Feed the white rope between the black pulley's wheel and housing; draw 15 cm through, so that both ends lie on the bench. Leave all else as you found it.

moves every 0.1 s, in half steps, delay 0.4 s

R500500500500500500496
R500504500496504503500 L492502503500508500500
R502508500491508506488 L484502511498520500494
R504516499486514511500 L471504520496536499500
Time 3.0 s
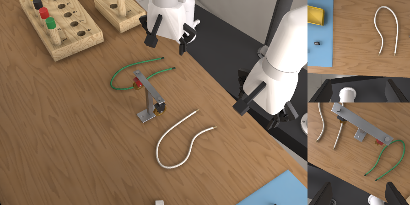C552 R501679442502600495412504547089e519615551 L554678381489599501439492579089e660620421

R504520497480522514480 L460506524494550501493
R502524498474526515500 L452510527494560501500
R500524498470526516478 L450510529494562501495
R499524496470526516500 L452510529492562499500
R499524496468526514491 L456514526494564499496
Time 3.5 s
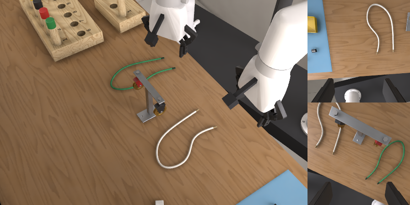C552 R502682442494599486417503555083e520615556 L549678384490599501460495591078e656619418

R497524496468526514500 L456514526494564501500
R495522495466526512491 L458514526494564501496
R495520493465524510500 L460514524494564501500
R493518495465524510491 L462516523494564501495
R493518493463522509500 L464518523494564501500
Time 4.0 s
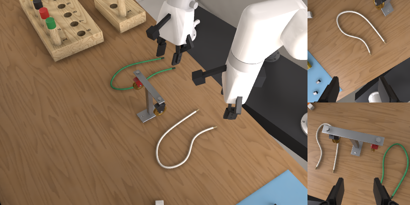C552 R502688441475590464431510572052e526619567 L537681392491600501517500599069e647616415

R492518491463522507492 L467518520494562501496
R489516494463520507500 L467518520494564501500
R490512492465516506497 L471522520494564501496
R491512496470514503500 L471522518494562501500
R493510495478510502500 L472524515494564501495
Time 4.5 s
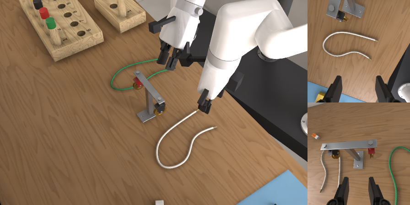C552 R500693439459573446446529579029e539622569 L527686398491600501568505573056e637615414

R495504497486506503500 L474524515494564501500
R496504501494502501500 L476526515494564501496
R498500500 L480526512496564499500
L480528512496564499496
L483528509494562501500
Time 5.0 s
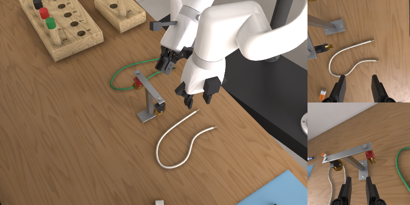C552 R498696437450558436454545577026e558629564 L519692402491600501597508523047e630614415

L485528509494564501495
L487530508496564501500
L487532508496564501497
L491536506494560501500
L491540506496556501500
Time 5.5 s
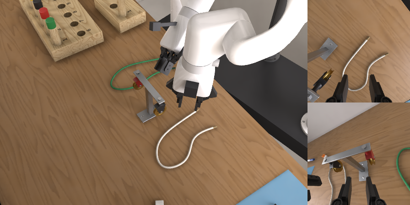C552 R498696437449557435454545576026e558629563 L515699405492600501593507465034e623615417

L493542505498542500500
L494542503498522500500
L498534502498510500500
hold
hold
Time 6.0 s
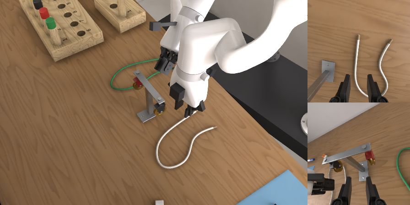C552 R498696437450557435454545576026e558629563 L512709407493600501563506422031e617615419

L500500500
hold
L500514502
L501532504500498500500
L501544506
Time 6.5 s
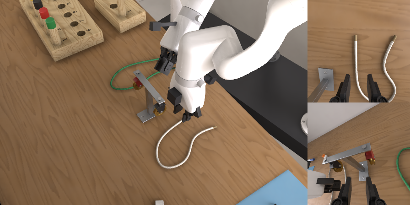C552 R498696437450557435454545576026e558629563 L512713407493600501561505421031e615616420

L501540504
L500532502
L500530500
L500520500
L500508500
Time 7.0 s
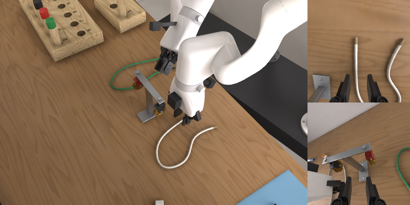C552 R498696437450557435454545576026e558629563 L512720408493600501562505421031e612616421

hold
L500500500500500500469
hold
hold
hold
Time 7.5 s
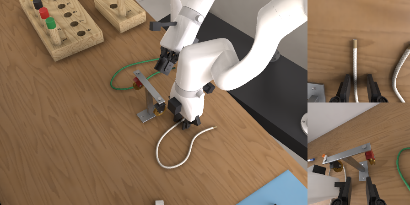C552 R498696437450557435454545576026e558629563 L512724408493600501562505421031e610617421

hold
hold
hold
hold
hold
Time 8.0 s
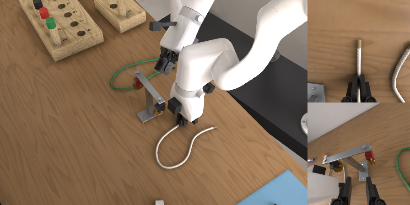C552 R498696437450557435454545576026e558629563 L512724408493600501562505421005e610617421

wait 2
Le500500488
hold
Le501500482
hold
Le501500484
hold
L498502500e501502482
Le500502478
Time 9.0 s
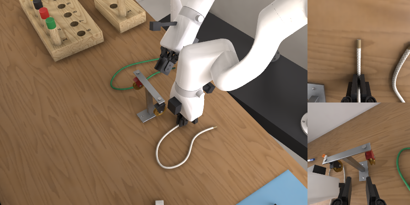C552 R497696437450557435454545576026e558629563 L512724408493600500562505421005e611617418

L500502500e502502477
Le502502475
Le503504471
Le501504463
Le502508453
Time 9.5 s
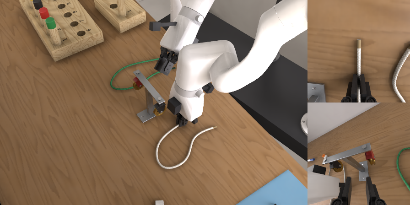C552 R498696437450557435454546576026e558629563 L512724408493600500562505421005e611617414

Le503512440
Le505520426
L500502500e504528412
L500502500502500500500e505536406
L501494494507500503500e515530428
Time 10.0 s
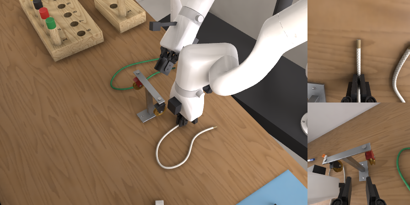C552 R498696437450557435454546576026e558629563 L512724408492600500562505421005e612618403

L503484485511500506500e529516456
L506472479521500512500
L507466472527500515500
L499462460532498519500
R500500500 L484462456532498521500
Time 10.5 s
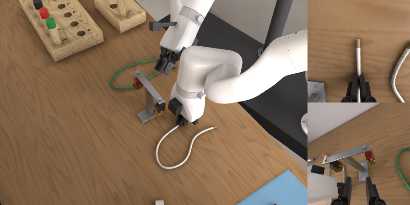C552 R498696437450557435454546576026e558629563 L512722406489599506561512422005e616625385

L464464450532500521500
R502500498 L449464444532500521500
R508500488 L442468441534500520500
R516500477 L442468441532500521500
R521500468 L439470446532498519500
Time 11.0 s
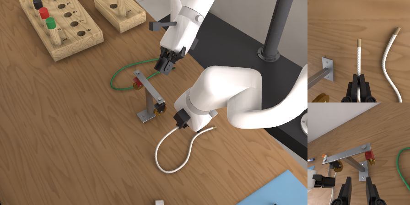C552 R498696438450557435454546576026e558629563 L509713397473592530558540429005e628634370

R521502468 L434472459530498519500
R521500468500498500500 L427482481526500518500
R521500468 L422488498523498516500
R521500468 L426492516519498513500
R524502465 L435494522516498511500
